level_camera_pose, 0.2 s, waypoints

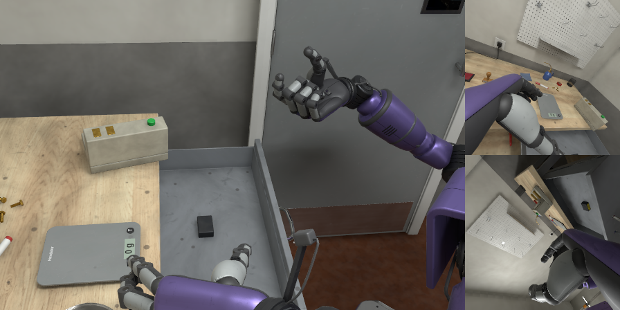R 201 652 1191, -37 -84 -40, -72 53 -45, 50, tips 26 29 218, 26 134 219, 11 76 130, -17 70 116, -37 68 105. L -43 714 571, -12 49 86, 98 -7 17, 168, tips 26 19 216, 37 -182 218, 7 -183 219, -22 -184 213, -49 -181 180. Camera 1817, 3 63 78, 100 -5 0
R550663548463416460428553455050t500500500i500500500m500500500r500500500l500500500 L489679393488549586598493517168t500500500i500500500m500500500r500500500l500500500

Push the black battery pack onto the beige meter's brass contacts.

R545663548456412480438546436050 L489678393489549586598493517168
